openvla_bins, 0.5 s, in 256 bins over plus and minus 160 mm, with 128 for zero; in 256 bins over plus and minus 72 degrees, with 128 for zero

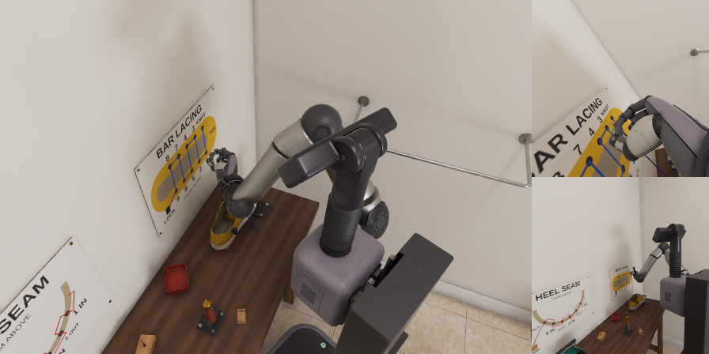R -159 -64 1071, -84 -37 40, 55 -63 55, 0, tips 13 34 90, 16 43 91, 5 37 53, -8 36 47. Base. Camera 1098, 0 -69 -73

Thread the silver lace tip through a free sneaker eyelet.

129 110 98 133 121 136 0 129 128 127 128 128 128 128 128 128 128 129 128 128 128 128
